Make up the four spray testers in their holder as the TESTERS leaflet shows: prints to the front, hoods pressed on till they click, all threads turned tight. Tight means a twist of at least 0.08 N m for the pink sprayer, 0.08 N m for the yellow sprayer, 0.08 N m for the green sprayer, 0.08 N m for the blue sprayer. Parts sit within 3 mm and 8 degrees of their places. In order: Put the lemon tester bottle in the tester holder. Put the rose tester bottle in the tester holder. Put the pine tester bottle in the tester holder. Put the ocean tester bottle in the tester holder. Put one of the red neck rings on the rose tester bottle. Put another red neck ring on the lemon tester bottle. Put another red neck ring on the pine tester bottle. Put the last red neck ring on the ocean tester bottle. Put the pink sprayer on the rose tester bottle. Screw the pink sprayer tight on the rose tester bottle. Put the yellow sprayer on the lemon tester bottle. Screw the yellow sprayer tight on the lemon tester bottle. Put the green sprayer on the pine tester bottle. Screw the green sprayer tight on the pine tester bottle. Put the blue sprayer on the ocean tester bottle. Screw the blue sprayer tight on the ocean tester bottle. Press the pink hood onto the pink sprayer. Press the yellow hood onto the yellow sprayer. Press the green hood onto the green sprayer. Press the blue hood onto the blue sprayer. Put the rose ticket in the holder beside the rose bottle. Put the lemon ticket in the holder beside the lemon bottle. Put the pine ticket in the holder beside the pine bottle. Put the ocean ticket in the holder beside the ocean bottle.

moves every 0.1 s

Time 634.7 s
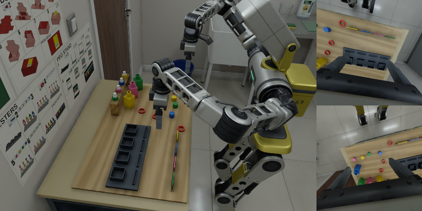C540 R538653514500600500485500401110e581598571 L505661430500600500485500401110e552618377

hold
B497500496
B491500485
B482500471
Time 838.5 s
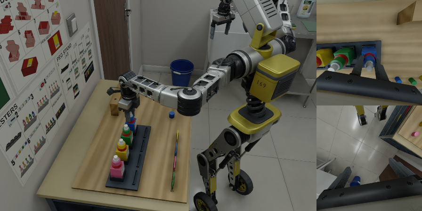C540 R592653600500600500418500443110e663597608 L470696466499600501540500592031e528635423

hold
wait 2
L500500499499507500500
L500500499499512500500
hold
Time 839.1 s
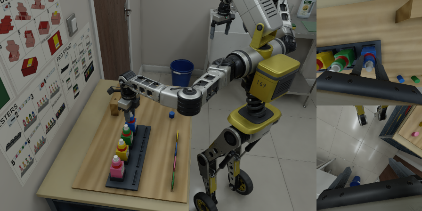C540 R591653600500600500418500443110e663597608 L470696466499600500548500588031e528635423

L501500499500503499500
hold
hold
L501500499500501500521
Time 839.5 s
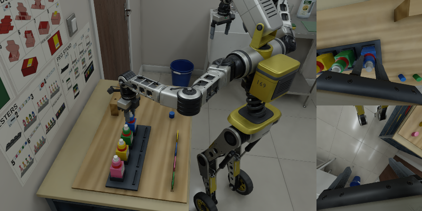C540 R591653600500600500418500443110e663597608 L470696466500600501550500587031e528635423

hold
hold
hold
L500498500
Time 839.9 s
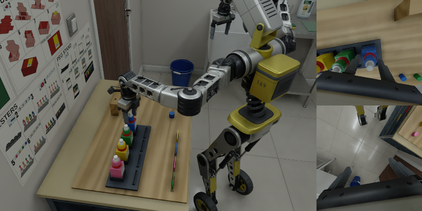C540 R592653600500600500418500443110e663597608 L470696466500600501550500586052e529635423

L500485500
L501470502500499500500
L507461511499496500500e498503501
L514463522499491500500e494503504
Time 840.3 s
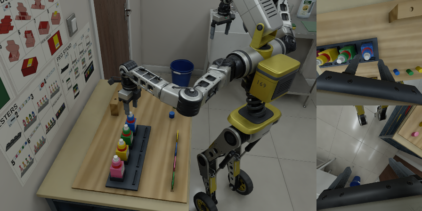C540 R592653600500600500418500443110e663597608 L472683469499600500546500589052e528635423

L523480536500483500500
L530499547500476499500
L533510552500473499500
L533514552500473500500
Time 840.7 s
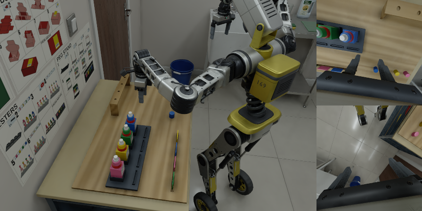C540 R592653600500600500418500443110e663598608 L486683488500600499513501599052e524635426

L533517551500472500500
L533518551501472500500
L533519550501472499500
L533520550500472499500
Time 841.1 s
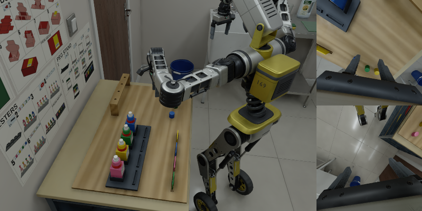C540 R592653600500600500418500443110e663598608 L501691510500600499472501596052e513637437

L533521550500472500500
L532521550500471500500
L531522549501471500500e475515551
L531523549501473500500
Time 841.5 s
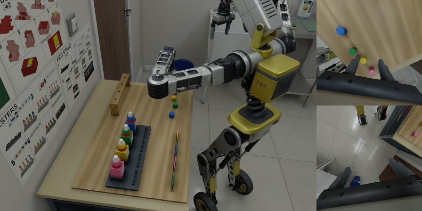C540 R592653600500600500418500443110e663598608 L516700531500600499435500576052e502644458

L530523547500477500500
L528524542500483499500
L521519532501490500500
L514513520
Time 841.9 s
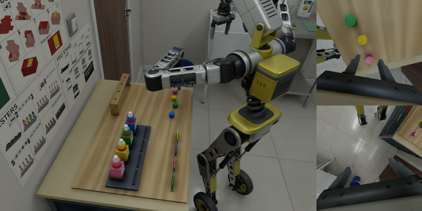C540 R592653600500600500418500443110e663598608 L527709547500600499421500561052e498652480

L507508510
L502505504
L500503502
hold
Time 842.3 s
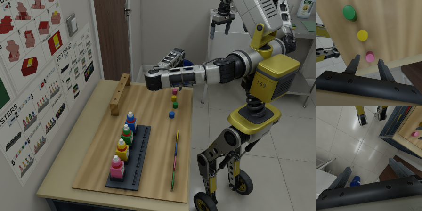C540 R592653600500600500418500443110e663598608 L528712549500600500421500561052e498654484

hold
hold
L500509501
L499518502
L499520501
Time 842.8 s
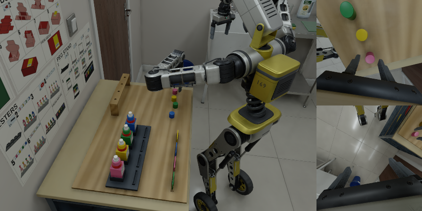C540 R592653600500600500418500443110e663598608 L528715550500600500421500561052e498655484

L499515500
L500508500
hold
hold
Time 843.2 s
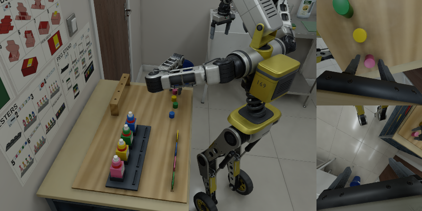C540 R592653600500600500418500443110e663598608 L528720550500600500421500561052e499657484

L500500500500500500463
hold
hold
hold
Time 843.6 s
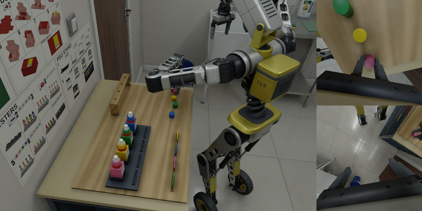C540 R592653600500600500418500443110e663598608 L528720550500600500421500561028e499657484

hold
hold
L497486494500499500500
L494472485500497500500
L487467468500492500500
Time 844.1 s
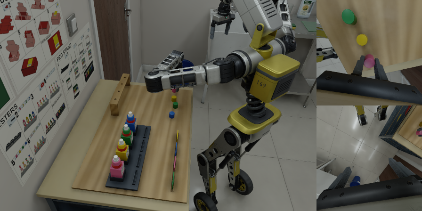C540 R592653600500600500418500443110e663598608 L526712545500600500419500558028e498654481

L481469454500486500500
L478473446500484499500
L477478443499483499500
L477481442499483500500
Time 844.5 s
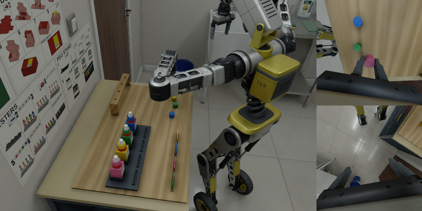C540 R592653600500600500418500443110e663598608 L515701522501600500407500536028e503644454

L476482442499483500500
L476484441499483500500e542480447
L475485441500483500500e547484452
L475487441500483500500e548487459
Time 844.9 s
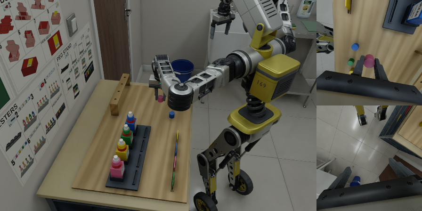C540 R592653600500600500418500443110e663597608 L504693496501600501401500511028e521635429

L475487440499483500500e545490468
L476488440499484500500
L476489440499484500500
L475489440499483500500
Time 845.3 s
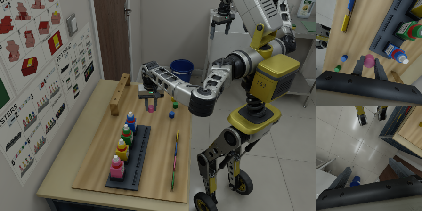C540 R592653600500600500418500443110e663598608 L493688470501600500401501486028e539631417

L475489440499483501500e523497491
L475490440499483501500e516500494
L475491440499483500500e509499497
L475492440499483500500e501498500
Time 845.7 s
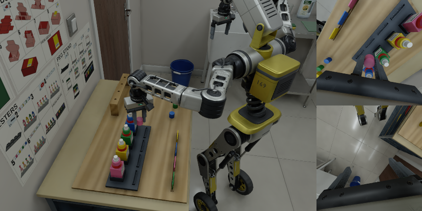C540 R592653600500600500418500443110e663598608 L481684444501600500408501461028e546630414

L475492440499483501500
L475493440499484501500
L474494441499485500500
L474496443499490500500
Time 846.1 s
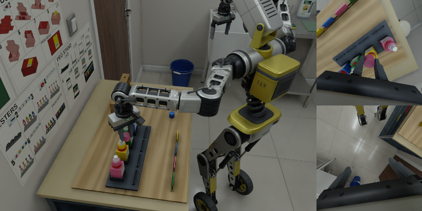C540 R592653600500600500418500443110e663598608 L469681418501600501419501441028e542629416

L476497447499495500500
L482500459
L488503474
L493505488
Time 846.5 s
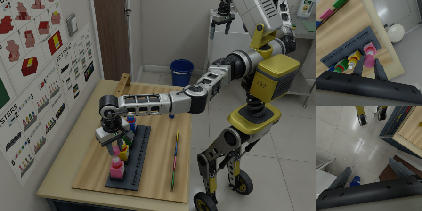C540 R592653600500600500418500443110e663598608 L462681403501600500421501439028e532631421

L497505497
L499504500
hold
hold
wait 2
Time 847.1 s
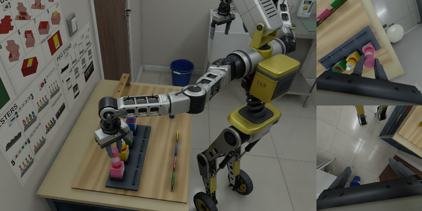C540 R592653600500600500418500443110e663598608 L462683403501600500421500439028e531631421

L499503501
L499507501
L500510501
L500511500
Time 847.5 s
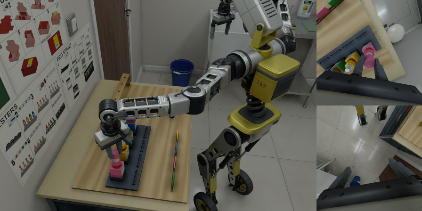C540 R592653600500600500418500443110e663598608 L462686403501600500421500439028e531632421

L500510500
L500508500
L500506500
L500505500
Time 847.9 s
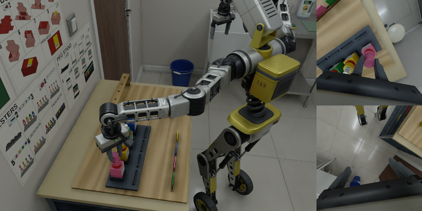C540 R592653600500600500418500443110e663598608 L462689403501600500421500439028e531633421

hold
hold
hold
hold
L500504500
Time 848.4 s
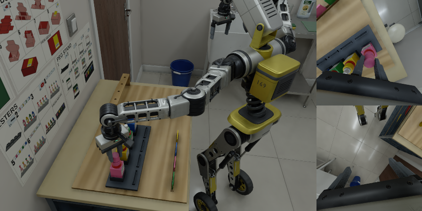C540 R592653600500600500418500443110e663598608 L462690403501600500421500439028e531634421

L500508500
L500511500
L500513500
L499513500
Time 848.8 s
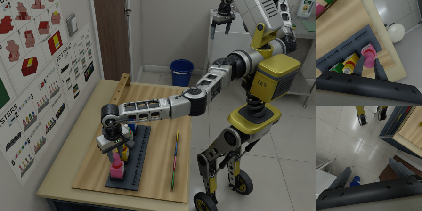C540 R592653601500600500418500443110e663597608 L462690403500600499421499439029e532634421

hold
L499505500
L499499500
L499498500
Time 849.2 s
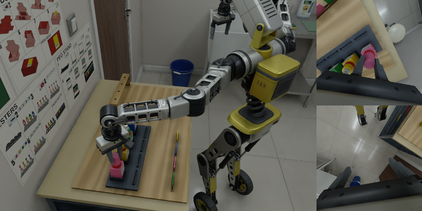C540 R591653600500600500418500443110e663598608 L462691403501600500421501439028e531634421

hold
L500499500500500501500
L500499500
hold
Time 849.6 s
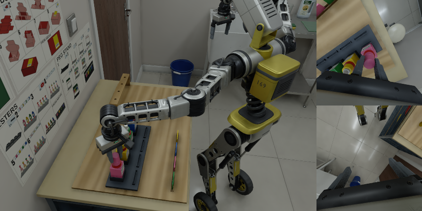C540 R592653600500600500418500443110e663598608 L462691403501600500421500439028e532634421

L500499500500500500522
hold
hold
hold
L500498500
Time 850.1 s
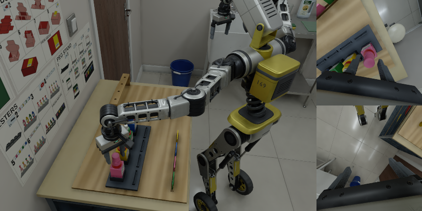C540 R592653600500600500418500443110e663598608 L462691403501600500421500439050e532634421

L500485500
L501471502
L506464513
L512466527500499500500
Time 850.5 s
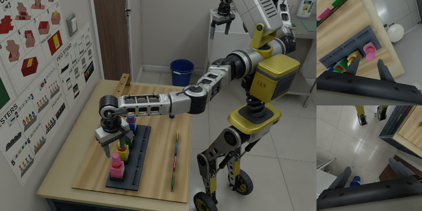C540 R591653600500600500418500443110e663598608 L463680405500600500421500439050e533630420

L519481541500498500500
L524498551500497500500
L526507556501496500500
L526511558501496500500
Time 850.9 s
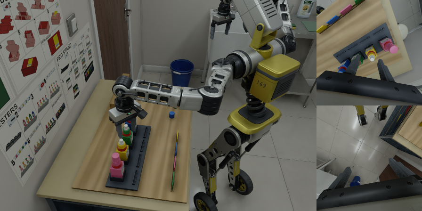C540 R592653600500600500418500443110e663598608 L473676425500600499423499436050e544628415

L526513558501496500500
L525514557501496500500
L525515557501496499500
L525516557501496499503e494504501
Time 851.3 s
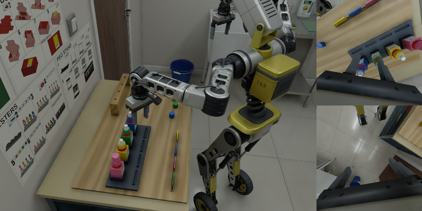C540 R592653600500600500418500443110e663598608 L485682450500600499427499431050e548627414

L525516557501496499500e489506502
L525517557501497500500
L525517557501497500500
L525517556501496499500
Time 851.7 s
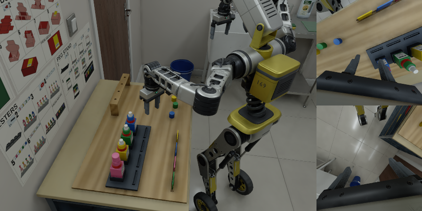C540 R592653600500600500418500443110e663598608 L497689474499600499431499428053e540629417

L525518556501496499500
L525518556501496500500
L525518555501496500500
L524519555501496500500
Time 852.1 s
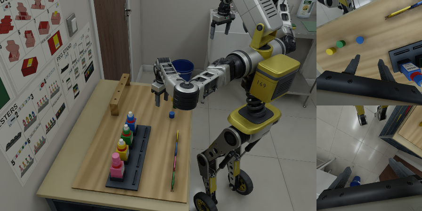C540 R592653600500600500418500443110e663598608 L509697498500600499435499424053e523632428

L524519555501496500500
L524520554501497500500
L524520552500498500500
L522519548500498500500e471524556
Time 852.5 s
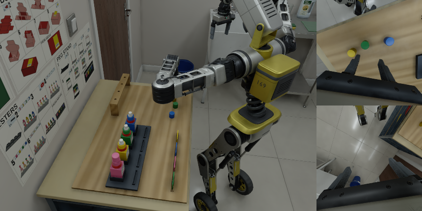C540 R592653600500600500418500443110e663598608 L520705521500600499438499421053e505644451

L516516535e483517542
L509511523501500500500
L506507511
L502504505
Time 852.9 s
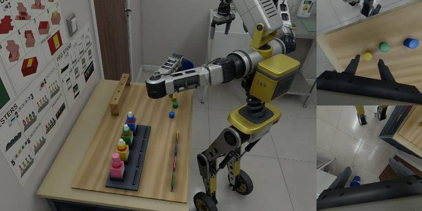C540 R592653600500600500418500443110e663597608 L525711532500600500439500421053e500650465

L501502502
hold
hold
L500500500
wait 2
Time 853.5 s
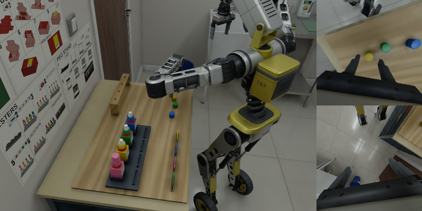C540 R592653600500600500418500443110e663597608 L526711532500600500439500421053e500650465

L500510500
L500520500
L500521500
L500516500
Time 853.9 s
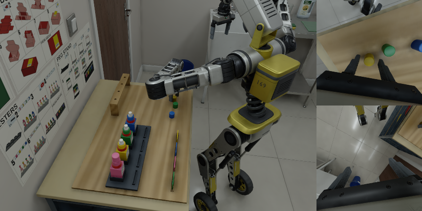C540 R592653600500600500418500443110e663597608 L525718532500600500439500421053e500652466

L500508500
hold
L500500500
L500500500500500500462
hold
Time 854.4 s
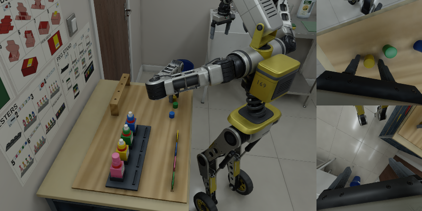C540 R592653600500600500418500443110e663597608 L526720532500600500439500421039e500653466

hold
hold
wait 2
L498487496
L494474489
